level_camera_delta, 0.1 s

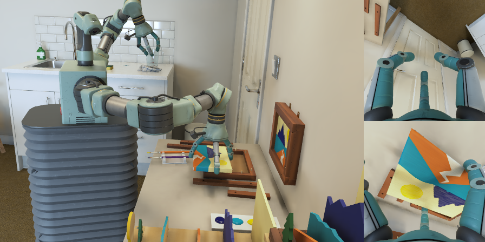R 129 506 1093, -1 100 0, -1 0 100, 142, tips 0 -109 127, 75 44 143, -68 40 146. L -144 201 1704, 37 91 17, -84 24 49, 47, tips 0 32 147, 27 -16 146, -27 -16 146. Base. Camera 593, 1 31 95, 100 -4 0

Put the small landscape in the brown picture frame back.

R535506552501502500500t500499501i488498504m512498503 L500500500500500500499t500500500i500500500m500500500 B500500500
